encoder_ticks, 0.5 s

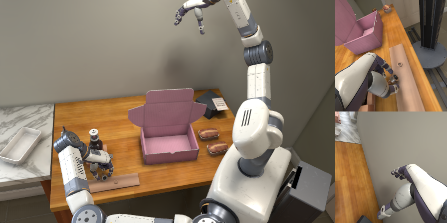R joints 141 51 -86 69 -87 108 -161, 495 -381 1355, 0 0 -100, 100 0 0, 96, tips 15 -12 123, 21 106 124, 4 106 125, -13 107 122, -28 104 102. L joints 78 26 -76 63 115 -102 -78, 542 131 880, -20 12 -97, 55 83 -1, 18, tips 15 -24 125, 15 -70 126, 6 -43 74, -10 -40 66, -21 -39 59. Torso joints 613. Base. Camera 60 585 1900, 32 -64 -70, -85 -52 9
3654,2624,1074,2829,1058,3271,214,96,15,-12,123,21,106,124,4,106,125,-13,107,122,-28,104,102,2936,2343,1188,2768,3357,890,1159,18,15,-24,125,15,-70,126,6,-43,74,-10,-40,66,-21,-39,59,613,0,0,2048

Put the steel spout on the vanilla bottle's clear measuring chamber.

3654,2625,1074,2829,1058,3271,214,96,15,-12,123,21,106,124,4,106,125,-13,107,122,-28,104,102,2931,2343,1187,2769,3353,894,1156,16,15,-27,125,15,-67,126,7,-43,74,-10,-40,67,-21,-38,60,613,0,0,2048
